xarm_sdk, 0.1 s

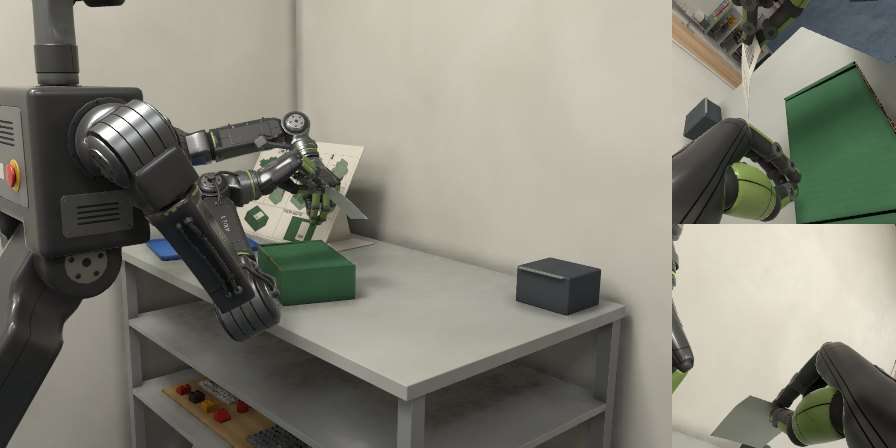R 512 -43 229, 84 -29 -47, 44 -15 89, 0, tips 15 39 124, 17 49 125, 6 45 63, -11 43 56, -22 42 51. L 589 75 132, -1 -2 -100, 11 99 -3, 0, tips 15 -41 124, 24 -50 125, 6 -50 125, -10 -41 60, -22 -40 55. Base. Camera -367 -1146 442, 63 75 -20, 77 -64 0
right.set_servo_cartesian([511.7, -43.2, 228.5, 117.7, 0.0, 71.0])
right.set_gripper_position(0)
right.move_thumb(15.0, 39.3, 124.0)
right.move_index(17.0, 49.2, 124.8)
right.move_middle(6.4, 44.7, 62.7)
right.move_ring(-10.5, 43.0, 55.6)
right.move_little(-22.3, 42.2, 50.9)
left.set_servo_cartesian([589.2, 75.1, 131.7, -178.6, -0.2, 173.6])
left.set_gripper_position(0)
left.move_thumb(15.2, -41.3, 123.5)
left.move_index(24.0, -50.1, 124.9)
left.move_middle(6.4, -49.7, 124.6)
left.move_ring(-9.8, -41.1, 60.3)
left.move_little(-21.6, -40.4, 55.0)
base.move(0.0, 0.0, 0.0)

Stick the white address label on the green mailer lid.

right.set_servo_cartesian([489.2, -5.0, 200.4, 118.2, -0.1, 69.5])
right.move_thumb(17.7, 51.4, 120.0)
right.move_index(18.2, 41.5, 121.9)
right.move_middle(6.4, 44.8, 62.7)
right.move_ring(-10.7, 43.2, 55.2)
right.move_little(-21.9, 42.3, 51.0)
left.set_servo_cartesian([589.1, 75.4, 131.6, -178.5, -0.1, 173.6])
left.move_thumb(15.3, -44.1, 123.4)
left.move_index(23.5, -48.6, 124.3)
left.move_middle(6.3, -48.5, 123.9)
left.move_ring(-9.8, -41.3, 60.1)
left.move_little(-21.2, -40.4, 55.2)
base.move(0.0, 0.1, 0.0)
